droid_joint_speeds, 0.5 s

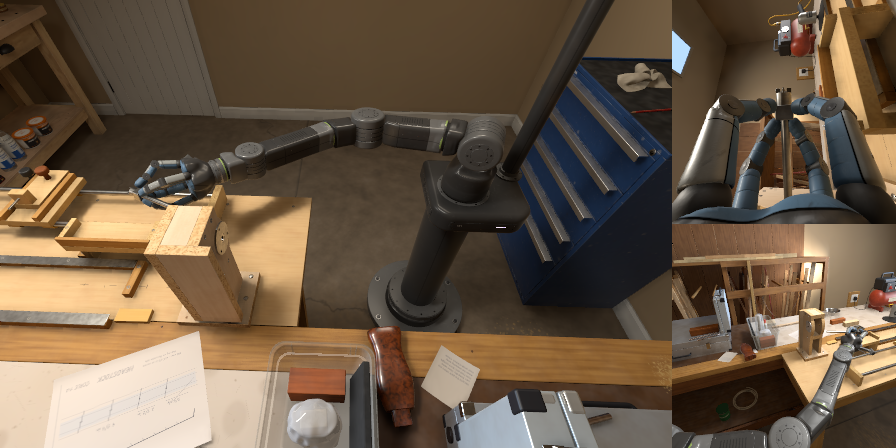R joints 111 93 97 60 -4 -3 139, 288 -825 1047, 59 -81 8, 66 42 -63, 22, tips 0 -23 145, 21 1 145, 2 15 145, -14 0 144. Camera 794 -387 1560, -65 -2 -76, -3 100 1

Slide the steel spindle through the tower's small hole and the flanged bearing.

[-0.42, -0.05, 0.02, -0.64, 0.04, 0.29, -0.04, 0.96, 0.000, 0.000, 0.000, 0.000, 0.000, 0.000, 0.000, 0.000, 0.000, 0.000, 0.000, 0.000]
